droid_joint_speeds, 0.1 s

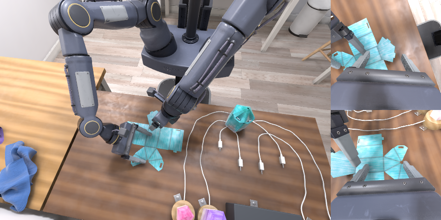R joints 14 60 11 72 20 55 68, 577 -94 17, -2 72 -69, 100 3 0, 100. L joints -26 53 -5 92 11 40 79, 460 -62 41, -8 -36 -93, -90 43 -9, 92. Torso joints 461. Base. Camera 730 32 642, -46 -11 -88, -20 98 -2

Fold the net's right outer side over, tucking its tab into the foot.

[0.00, 0.00, 0.00, 0.00, 0.00, 0.00, 0.00, 0.09, 0.14, -0.03, 0.00, 0.28, 0.54, -0.47, 0.48, 0.53, 0.000, 0.000, 0.000, 0.00]
